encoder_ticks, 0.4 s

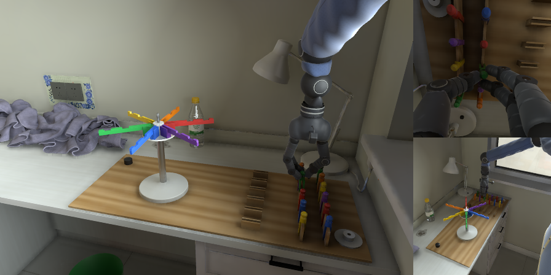R joints 91 64 -119 78 -62 5 16, 735 -697 107, 0 0 -100, 0 100 0, 2, tips 0 -13 175, 15 15 178, -15 6 175. Torso joints 851. Base. Camera -56 -614 558, 88 24 -41, 25 -97 -1
3084,2775,694,2935,1339,2109,2227,2,0,-13,175,15,15,178,-15,6,175,851,0,0,2048

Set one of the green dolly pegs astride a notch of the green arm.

3175,2804,717,3022,1233,2100,2328,0,0,-6,172,15,6,175,-15,6,175,849,0,0,2048
